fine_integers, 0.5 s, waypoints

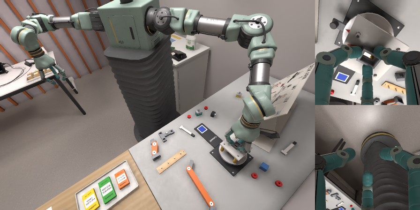R 397 -335 314, 0 0 -100, -100 0 0, 44, tips 0 -30 146, 26 15 146, -26 15 146. L 321 643 117, 3 0 -100, 86 51 2, 24, tips 0 20 145, 16 -9 146, -18 -11 145. Base. Camera 708 543 725, -56 -40 -72, -45 88 -14
39689,-33488,31448,-22165,22244,-29,4410,0,-2994,14631,2598,1524,14617,-2593,1525,14617,32134,64332,11713,15435,27070,143,2362,0,1978,14544,1592,-923,14564,-1834,-1074,14525,0,0,0

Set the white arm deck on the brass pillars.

39770,-33444,31424,-22173,22252,-27,4416,0,-3061,14593,2622,1550,14626,-2618,1550,14626,32194,64264,11047,15463,27082,96,2021,0,2120,14558,1634,-880,14510,-1958,-1051,14540,-7,-22,-5
